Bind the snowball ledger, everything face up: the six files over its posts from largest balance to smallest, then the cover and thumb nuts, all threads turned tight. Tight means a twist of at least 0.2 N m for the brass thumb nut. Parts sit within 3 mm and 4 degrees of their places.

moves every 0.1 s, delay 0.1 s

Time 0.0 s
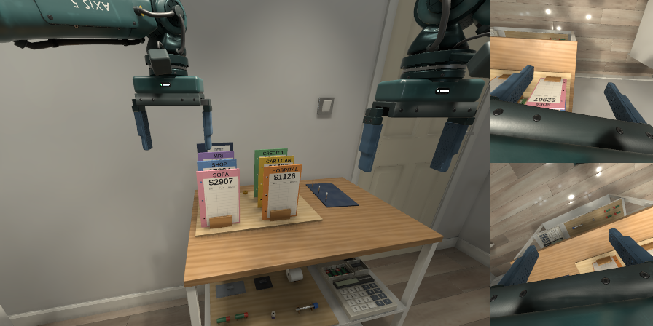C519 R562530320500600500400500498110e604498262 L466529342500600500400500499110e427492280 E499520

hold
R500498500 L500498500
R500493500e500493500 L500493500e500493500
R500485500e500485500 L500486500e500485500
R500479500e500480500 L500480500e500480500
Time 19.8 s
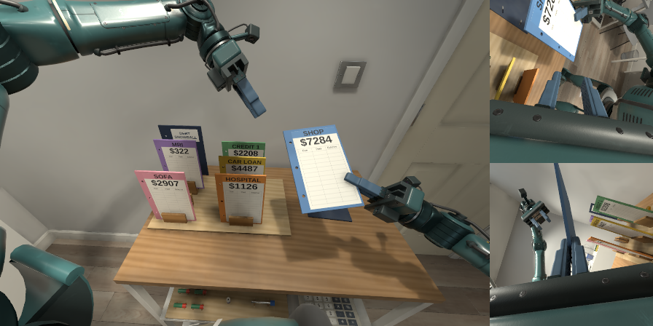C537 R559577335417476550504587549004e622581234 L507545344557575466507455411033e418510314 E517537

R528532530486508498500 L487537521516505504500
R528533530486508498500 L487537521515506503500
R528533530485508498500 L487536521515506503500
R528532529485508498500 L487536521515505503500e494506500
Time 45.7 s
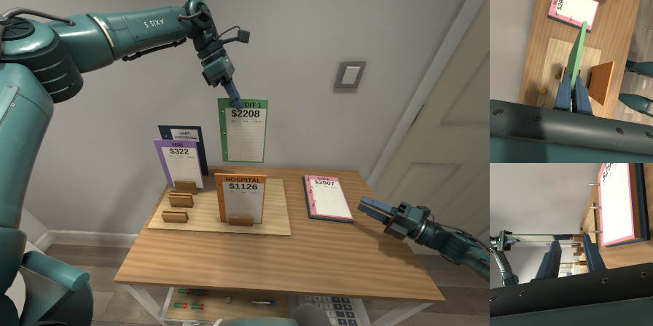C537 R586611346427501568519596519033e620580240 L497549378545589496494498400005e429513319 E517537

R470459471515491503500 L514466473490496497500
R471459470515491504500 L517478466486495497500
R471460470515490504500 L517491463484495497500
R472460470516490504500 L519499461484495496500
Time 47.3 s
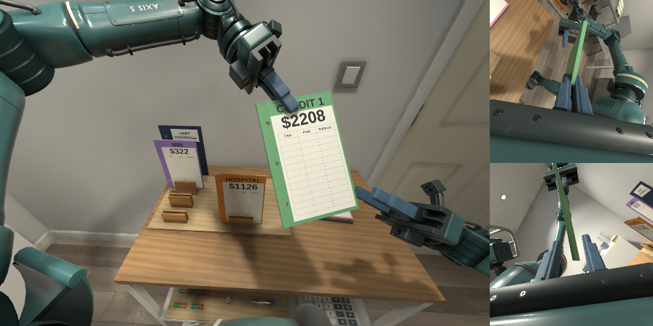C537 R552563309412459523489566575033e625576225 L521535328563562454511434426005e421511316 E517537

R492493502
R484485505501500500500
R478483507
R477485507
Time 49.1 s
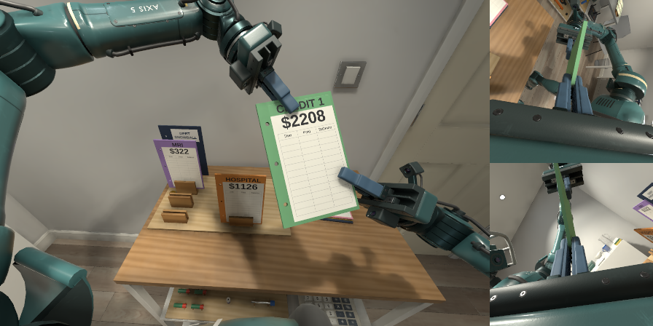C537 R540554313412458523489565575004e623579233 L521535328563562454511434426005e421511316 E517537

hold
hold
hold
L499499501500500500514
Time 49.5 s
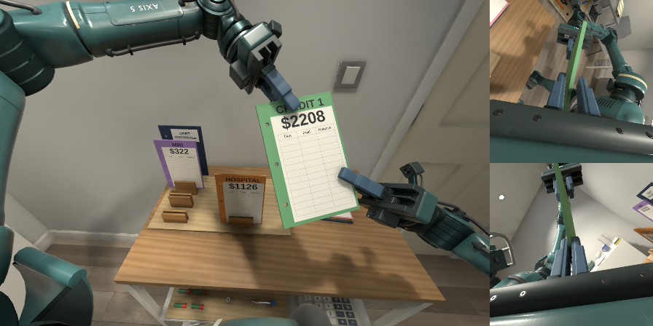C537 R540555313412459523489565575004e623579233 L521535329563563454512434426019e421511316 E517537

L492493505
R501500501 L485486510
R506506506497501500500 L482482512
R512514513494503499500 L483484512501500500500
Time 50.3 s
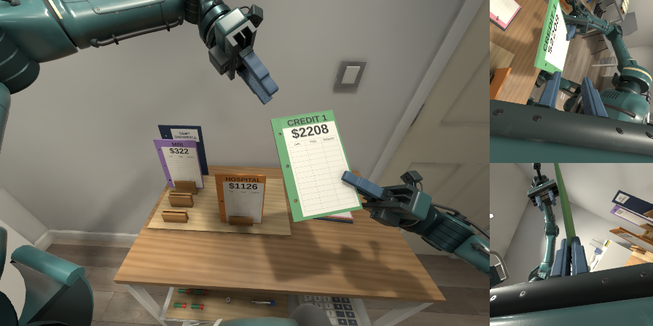C537 R550566323414466537496577563004e623578232 L511533335561567458510440421033e418510314 E517537

R527534530485508498500 L486540508515505503500
R528533530486508499500 L486540508516505503500
R528533529486508499500 L487539508515505504500
R528533529486508498500 L486539508515505504500
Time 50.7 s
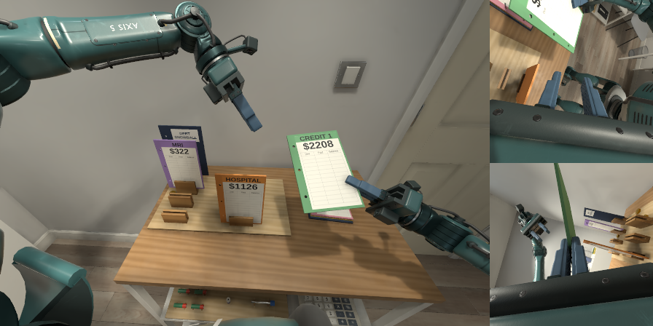C537 R562581337418478554505589544004e623577235 L505551339555578470506460408033e413514314 E517537

R529533529486508498500 L486539508515505503500e489506496
R528533529486508498500 L486538508515505503500
R528533529486508499500 L487538509515505504500
R528533528486507499500 L487537508515505504500
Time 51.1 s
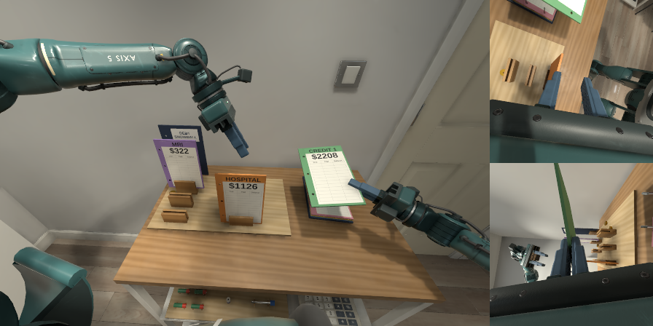C537 R575596350425494566512597523004e621577241 L499568342549586485499483402033e407517312 E517537

R527534527487507499500 L489530506512504503500
R525533526488507499500 L492520505508503502500
R518535522492505500500 L496511503504502501500
R511534516496503502500
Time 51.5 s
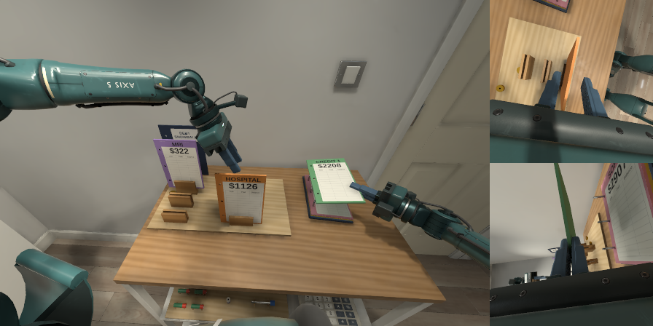C537 R586611362432508573514599502004e616578251 L495579345545589496494498400033e404520311 E517537

R505528511498502503500
R502519507500501502500
R500510503
hold
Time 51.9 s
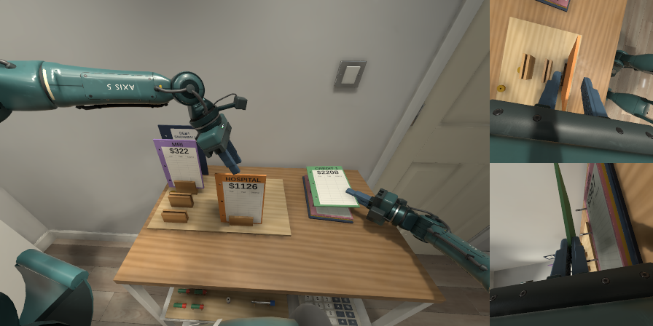C537 R588622367433508574511599500004e605583261 L494580345545589496494499400033e404521311 E517537

hold
hold
hold
R500501500 L500506500
R500503500 L500513499
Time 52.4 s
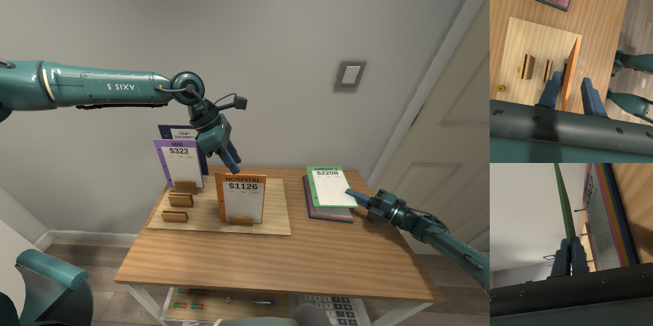C537 R588622367433508574511599500004e605584262 L495580345545589496494499400033e404521311 E517537

R500504500 L500520499e501503502
R500504500 L500523500
R500505500 L500521500
R500505500 L500515499
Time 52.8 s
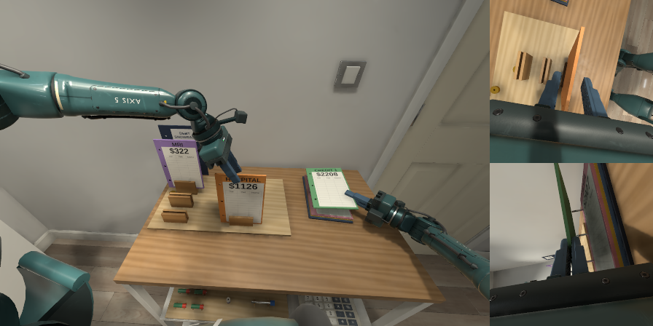C537 R588624367433508574511599500004e603584263 L494589345545589496494498400033e404523312 E517537

R499506500500500499500 L500508499
R499507500500500497500
R499506500499500494500
R499504500499500492500
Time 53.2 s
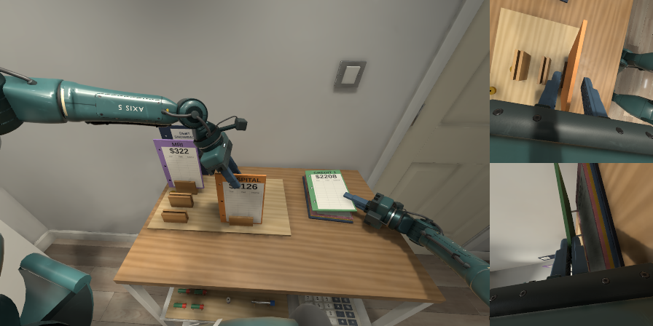C537 R588627367433510574514599499004e601585265 L495592344545589496494499400033e405524313 E517537

R499502499500500495500
hold
hold
hold
R500499500
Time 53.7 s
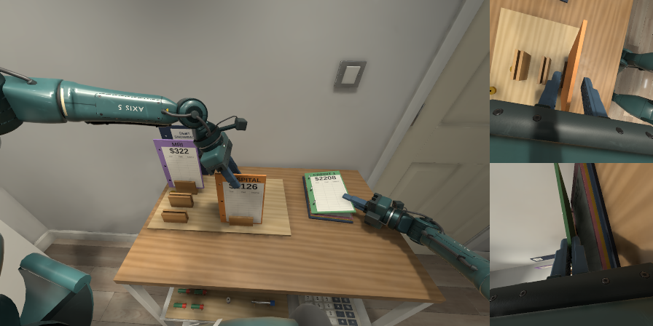C537 R588628367434515574521598499004e603585263 L494592344545589496494499400033e405524313 E517537

hold
hold
R500498500
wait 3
R500500500500500500522 L500500500500500500468
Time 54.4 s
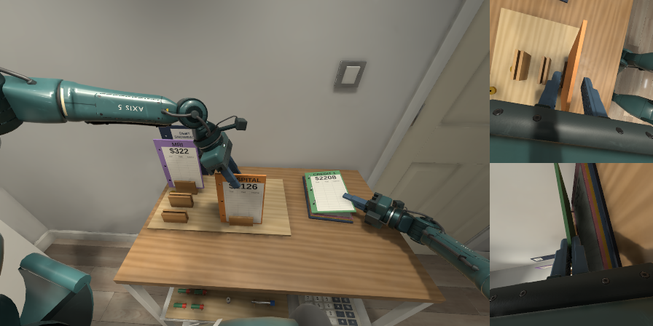C537 R588628367434515574521598499004e604584262 L494592344545589496494499400033e405524313 E517537

hold
hold
hold
hold
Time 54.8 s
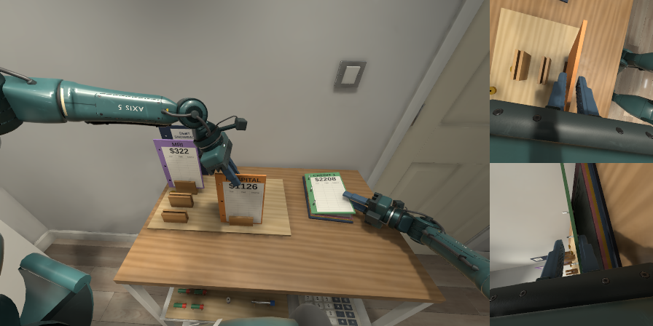C537 R588628367434515574521598498026e604584262 L495592344545589496494499400012e405524313 E517537

hold
hold
hold
R502500497 L500495500
R506500493 L500486500
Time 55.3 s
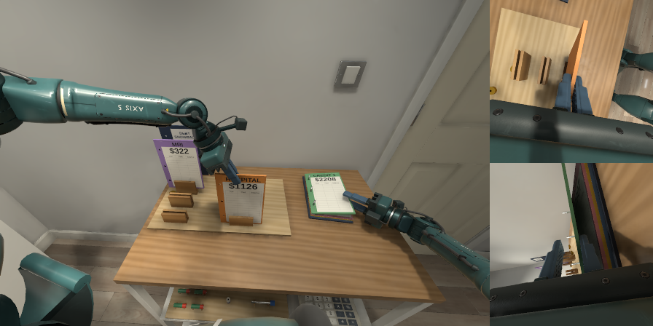C537 R588628367434515574521598499026e604584262 L494592344545589496494499400005e405524313 E517537

R512500487 L500474500
R517500481e516495484 L500462500
R514492476502499501500 L505457497496498499500
R505478472505497501500 L513457492491496497500
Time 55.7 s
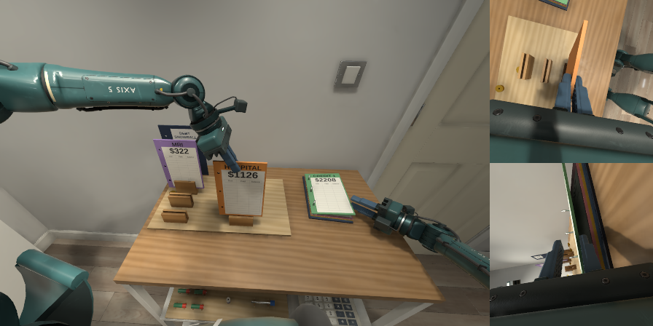C537 R593628360434515574521598499026e608583257 L495579344545589495494498400005e404521311 E517537

R492468470509494501506 L518461488487495497500e513486502
R479461471513492503500 L520464486484495497500
R472460471515491504500 L522467486483495496500
R471459471515491503500 L522468487483494496500
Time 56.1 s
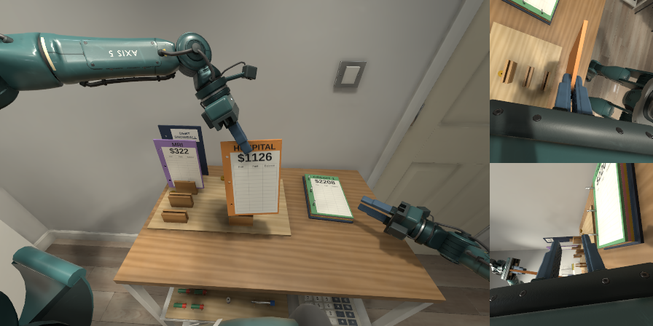C537 R588613347428501569517597516032e619580243 L503562339550584480501476403005e409515312 E517537

R471459471515491503500 L522468487484494496500
R471460471516491503500 L522467486484494496500
R470460471516491503500 L522467487483494496500e514493503
R471460470515490503500 L521467487483494496500e513493502
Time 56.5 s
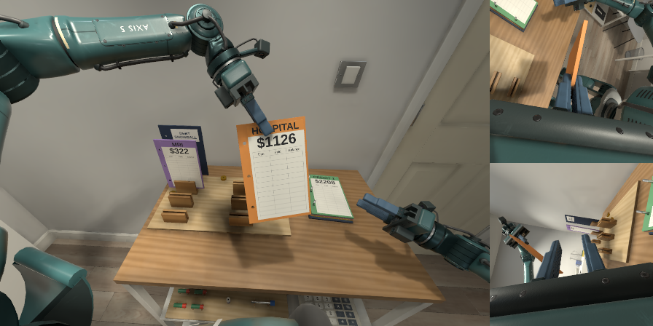C537 R575595334420483557510591540032e623578232 L513547333557574464508452413005e415513315 E517537

R471460470515490503500 L519470489486495496500e511495502
R472460470515491504500 L515477492489496497500
R472460470515491504500 L509486495493497499500
R472461470515491503500e503495497 L503495498497499499500
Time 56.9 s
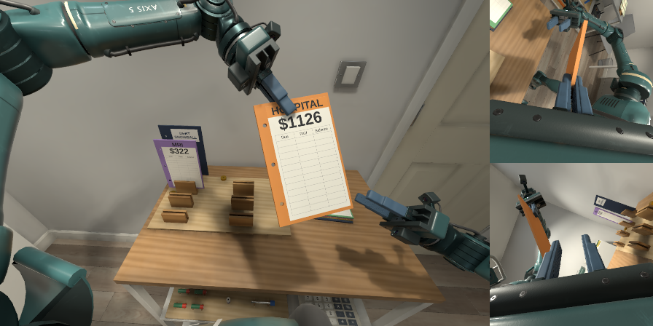C537 R562577320414468540499579561032e625576227 L520536329563563455511435425005e421511316 E517537

R475465473514492502500e502495499 L500499499
R481474480511494502500e501497500 L500500500
R489485487506496502500e500499501
R496494495502498501500
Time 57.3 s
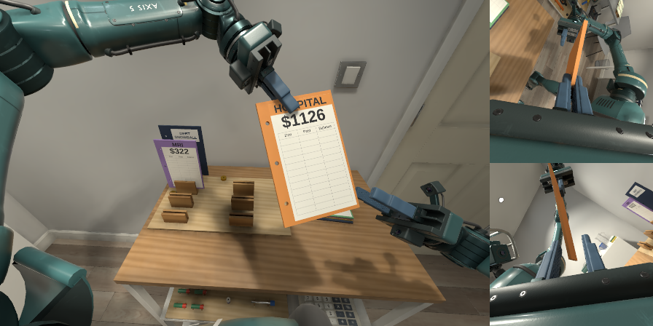C537 R553563310412459524489567574032e626575226 L521535328563562454511434426005e421511316 E517537

R499498499
hold
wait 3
R500501501
hold
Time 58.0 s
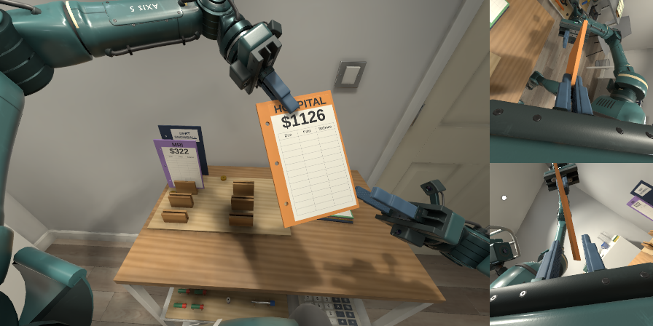C537 R552563309412459523488566574032e626575226 L521535328563562454511434425005e421511316 E517537

hold
hold
R493493503501500499500
R485485506
R479483507501500500500
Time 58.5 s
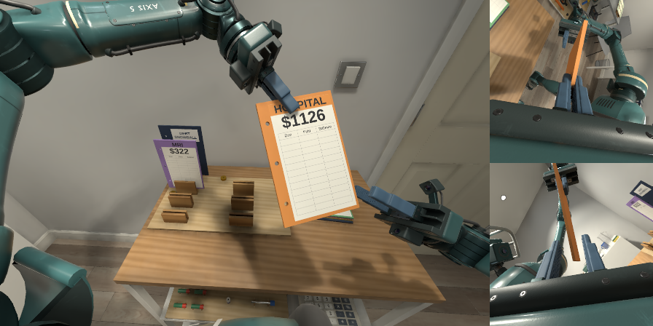C537 R551562310412459523489566575032e626575227 L521535328563563454511434425005e421511316 E517537

R477486507
R481489506
R486493503
R493497501
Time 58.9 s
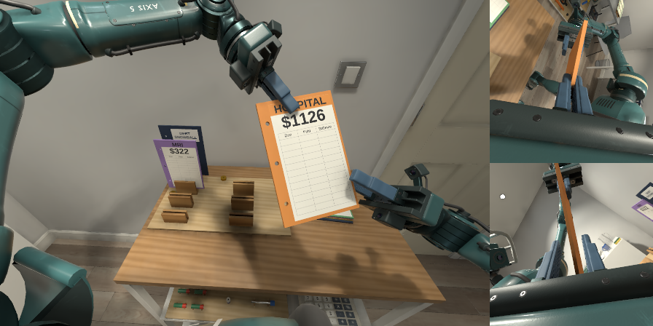C537 R542555312412459522489565575032e624576233 L521535328563563454511434425005e421511316 E517537

hold
hold
R500500500500500500468
hold
hold
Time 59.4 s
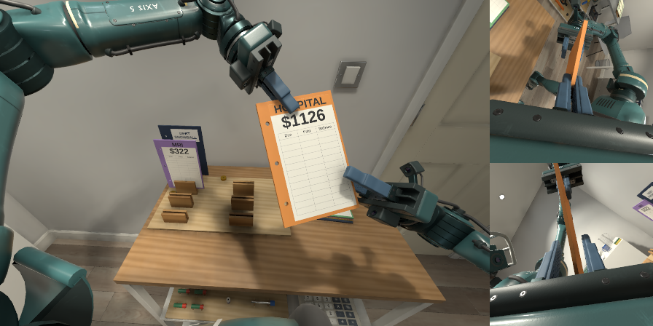C537 R540554313412459522489565575032e624577234 L521535328563562454511434425005e421511316 E517537

hold
hold
hold
hold
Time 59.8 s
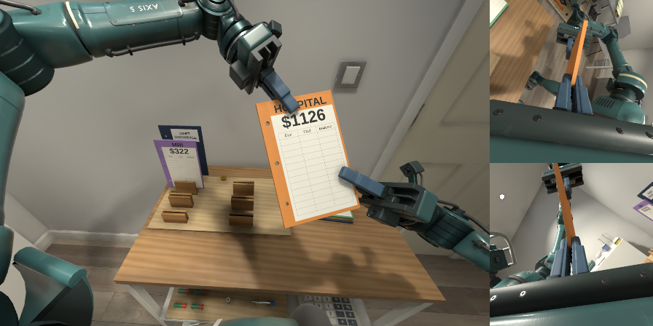C537 R540554313412459522488565575005e624577234 L521535328563562454511434426005e421511316 E517537

hold
L500500500500500501514
hold
hold
R500500500500500499500
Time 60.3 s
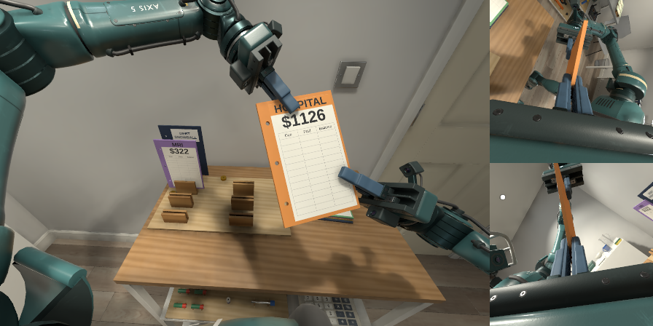C537 R540554313412458522488565575004e623577234 L521535328563562454511434426005e421511316 E517537

hold
hold
hold
hold
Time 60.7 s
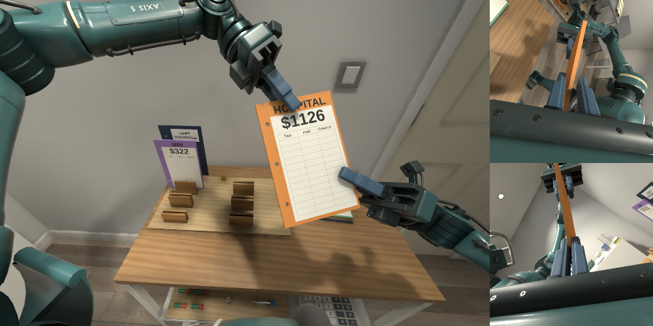C537 R540554313411459522489565575004e624577234 L521535328563562454511434426019e421511316 E517537

L496496503500500500514
L488489508
R503503504498501500500 L483483512
R509510510496502500500 L482482513
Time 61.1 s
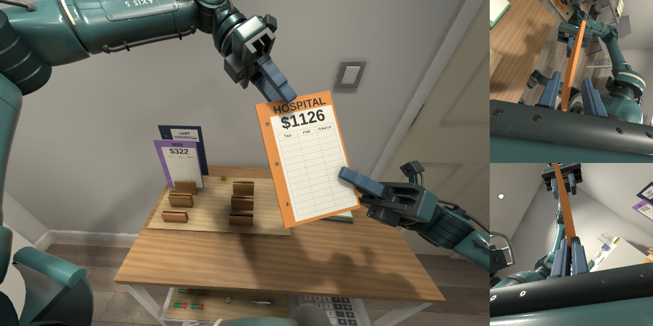C537 R540555313411459523489565575004e624577234 L517532331563563454511434426033e421511315 E517537

R517519517492504500500 L482489512501500500500
R523527524488506499500 L482502511503501501500
R526531529486508498500 L478513514506502501500
R527533530486508498500 L471520519509503502500
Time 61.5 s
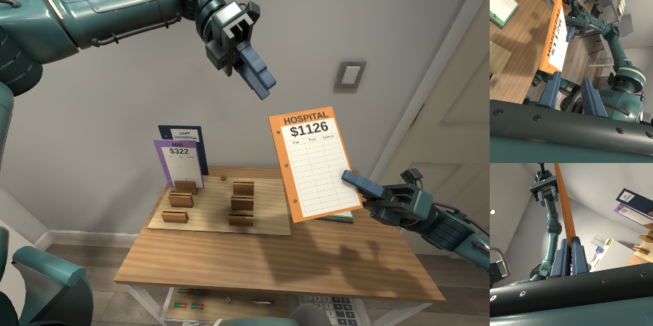C537 R548564322413465535495576565004e624577233 L509530336562565456511437423033e418511315 E517537

R528533530486508499500 L465523522510503502500e485507496
R528533530486508499500e499498507 L464524523510503502500e485507495
R528533530486508498500e499497509 L464524523510504503500e485508496
R528532529486508498500e497498510 L464524523510504503500e487510497
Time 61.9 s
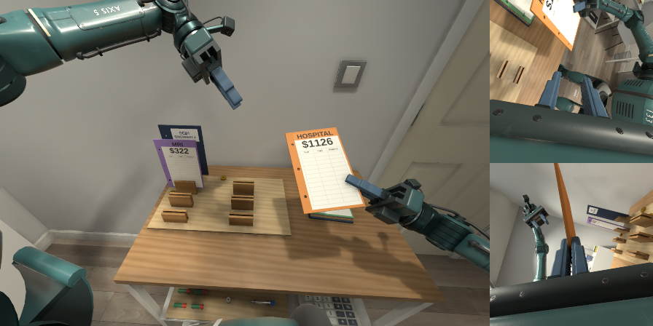C537 R561579336417477551504588547004e624576235 L494540346558572463508449414033e411514313 E517537

R528533529486508499500e496500512 L464524523510504502500e486510496
R528533529486508499500e495500514 L464524523510503502500
R528533528486508498500e494501516 L464523523510503503500
R529534528486508498500e493499518 L464523522510504503500
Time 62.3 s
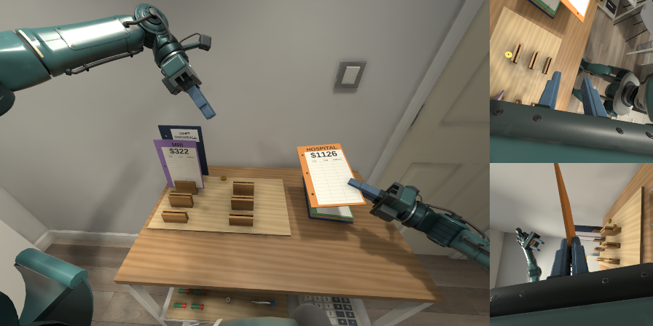C537 R573594349424491564511596526004e622576241 L478551357554579472505463407033e405519312 E517537

R528534528487508499500 L464524522510504502500
R526534527487508499500 L464524523510503502500
R521534523490506500500 L464523524510503503500
R514534519494504502500 L464523523510503503500
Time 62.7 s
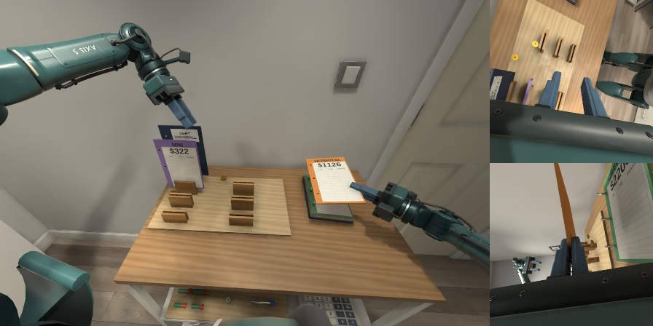C537 R585609361431507573514599504004e617576250 L462561367550584481500478402033e401523310 E517537

R507532514497502502500 L464523523510503502500
R503524509499501502500 L464523523510503502500
R501514505500501502500 L468520520509503502500
L476515516507503502500e499504499
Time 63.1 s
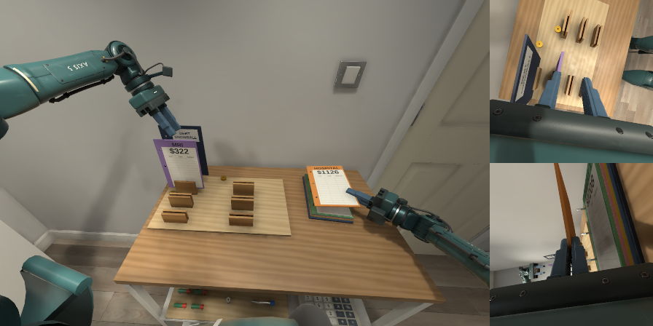C537 R588622366433508574511599500004e607582261 L446571377547588492496493400033e398528309 E517537

L486509510
R501500500 L495503504502500501500
hold
hold
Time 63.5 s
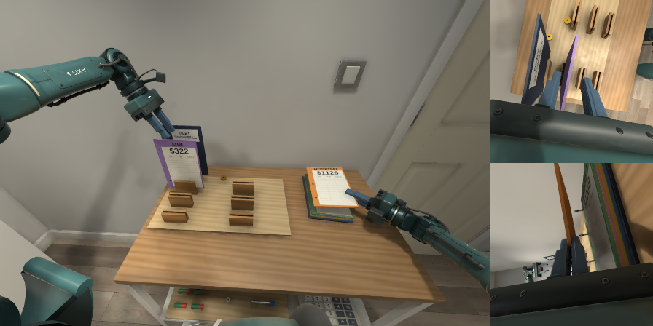C537 R588622367433507574510599500004e605583262 L440575381545589496494499400033e398530310 E517537

hold
hold
R500501499 L500505500
R500503499 L499512500
R500504499 L499519501
